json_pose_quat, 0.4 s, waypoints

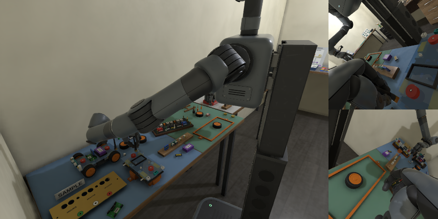R 267 -369 122, 0 1 -100, 12 99 1, 31, tips 17 14 109, 27 79 110, 6 44 75, -13 40 67. L 483 232 87, -6 -26 -96, 70 68 -23, 0, tips 17 -37 124, 24 -56 126, 6 -52 123, -14 -43 57. Base. Camera -37 802 632, 46 -78 -42, -87 -49 -4
{"right": {"position": [0.267, -0.369, 0.122], "rotation": [0.002, -0.059, -0.998, -0.003], "gripper": 0.031, "thumb": [0.017, 0.014, 0.109], "index": [0.027, 0.079, 0.110], "middle": [0.006, 0.044, 0.075], "ring": [-0.013, 0.040, 0.067]}, "left": {"position": [0.483, 0.232, 0.087], "rotation": [0.022, 0.376, 0.917, -0.134], "gripper": 0.000, "thumb": [0.017, -0.037, 0.124], "index": [0.024, -0.056, 0.126], "middle": [0.006, -0.052, 0.123], "ring": [-0.014, -0.043, 0.057]}, "base": [0.000, 0.000, 0.000]}

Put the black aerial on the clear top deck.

{"right": {"thumb": [0.017, 0.013, 0.109], "index": [0.027, 0.079, 0.111]}, "left": {"position": [0.483, 0.233, 0.086], "gripper": 0.003, "thumb": [0.017, -0.035, 0.123], "index": [0.024, -0.058, 0.125], "middle": [0.006, -0.055, 0.123]}}
